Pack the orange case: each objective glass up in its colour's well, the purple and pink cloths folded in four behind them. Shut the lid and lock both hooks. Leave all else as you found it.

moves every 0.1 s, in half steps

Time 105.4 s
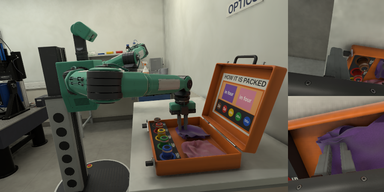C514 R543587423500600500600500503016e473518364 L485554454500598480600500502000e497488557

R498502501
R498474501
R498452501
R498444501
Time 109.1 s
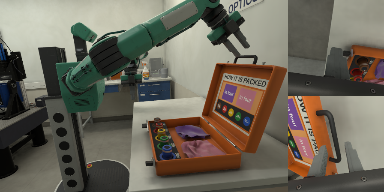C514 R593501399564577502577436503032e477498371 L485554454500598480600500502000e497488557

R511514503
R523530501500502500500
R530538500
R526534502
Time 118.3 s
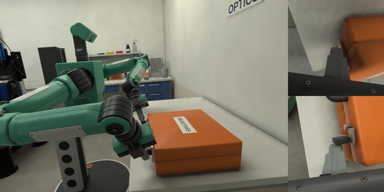C514 R499578363526584548595469503000e393541351 L497578427527577442595469502000e500507546

R498492522 L499494485
R498494517 L497496490
L497496495
hold
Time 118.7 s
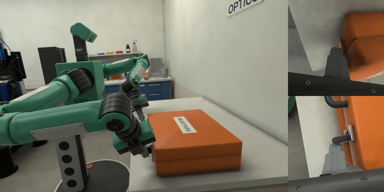C514 R499577365526584547595469502000e393542351 L497578425527577443595469503000e500507544

hold
R494484492 L492482515
R489466472 L488462536e502470529
R489442458 L486436550
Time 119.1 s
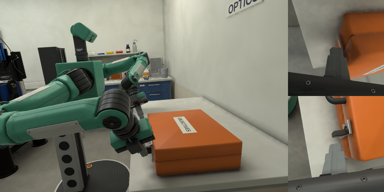C514 R498573360526584548595469503000e393541351 L496573430527577442595469503000e500503548

R491426457500500500540 L487418548500500500540
R493416456499500503540e529490491 L489412547504500503540
R494418458496500505540e534492491 L491420543510498506540
R494428463485502510540 L493436538522496511540
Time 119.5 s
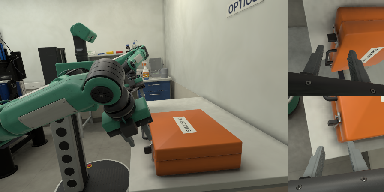C514 R497555351524586545596472503052e398539349 L494555440525581447596472502054e498491558

R494442467476504515530 L493450533528496514528
R495456473476504515500 L493462529526496515500
R497466481481502510500 L494470523523496513500
R498482492488500507500 L496484514513498507500
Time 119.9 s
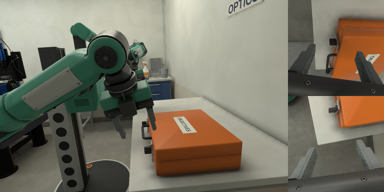C514 R496547345517594531598481505072e404534348 L493548445518591463598481500072e496485557

R498492496
L498498501
hold
R497498504
hold
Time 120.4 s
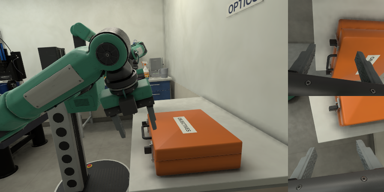C514 R496547345516594530598482505072e405534348 L493548445517591463598481500072e496485557

L496498502
hold
L496498502
hold
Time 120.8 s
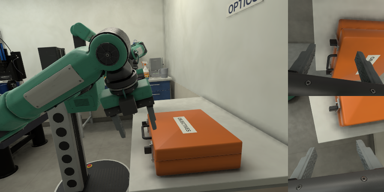C514 R496547345516594530598482505072e405534348 L493548445517591463598481500072e496485557

hold
hold
hold
hold
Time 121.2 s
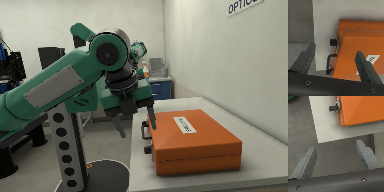C514 R496547345516594530598482505072e405534348 L493548445517591463598481500072e496485557

done
